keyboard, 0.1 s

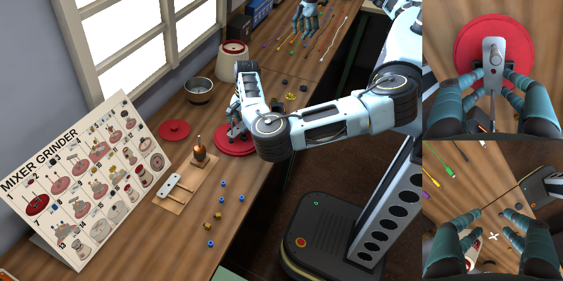R 382 614 1255, 0 100 0, 44 0 -90, 36, tips 19 -26 131, 19 26 131, -19 26 131, -19 -26 131. L 106 754 838, 1 100 -1, -78 1 62, 26, tips 18 22 131, 19 -20 131, -19 -20 130, -19 21 131. Base. Camera 815, 0 70 71, 100 0 0

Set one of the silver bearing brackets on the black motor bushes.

L> x15
